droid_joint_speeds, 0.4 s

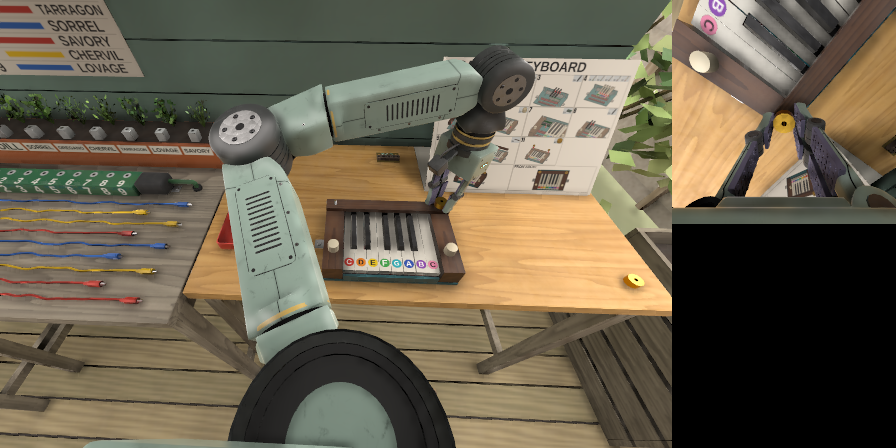R joints -28 99 77 108 77 100 151, 636 -209 80, 0 0 -100, 80 60 0, 25. Torso joints 572. Base. Camera 232 3 495, 62 3 -78, 4 -100 0

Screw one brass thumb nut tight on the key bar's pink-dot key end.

[-0.05, 0.23, 0.16, 0.00, -0.16, -0.23, -2.15, 0.67, 0.001, 0.000, 0.000, 0.000]
